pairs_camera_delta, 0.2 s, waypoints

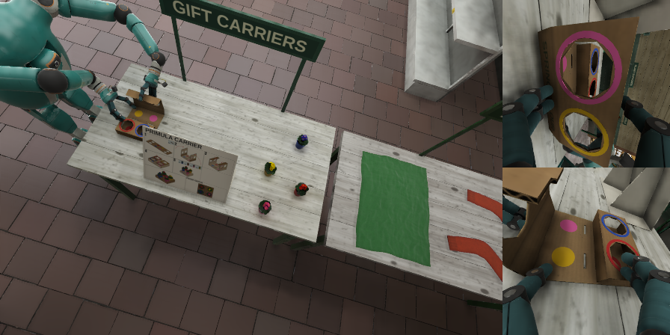R -662 -296 1331, 62 64 46, -19 69 -70, 101, tips 0 -59 145, 12 59 147, -12 59 147. L -563 -353 1323, -30 95 1, 0 1 -100, 95, tips 0 56 146, 12 -56 146, -12 -56 146. Base. Camera 1240, 12 -37 -92

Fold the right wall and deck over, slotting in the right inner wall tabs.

R: position x=-2 y=+4 z=+9 rotation rx=+0.3 ry=-1.2 rz=+0.0 grip=+3 thumb thumb_x=+0 thumb_y=-8 thumb_z=-1 index index_x=+0 index_y=+0 index_z=+0 middle middle_x=+0 middle_y=-10 middle_z=+2 | L: position x=-1 y=+3 z=+0 rotation rx=-0.3 ry=-0.2 rz=+0.2 grip=-17 thumb thumb_x=+0 thumb_y=-2 thumb_z=+0 index index_x=+0 index_y=+3 index_z=+1 middle middle_x=+0 middle_y=+5 middle_z=+1 | base forward=+0 left=+0 turn_left=+0.0
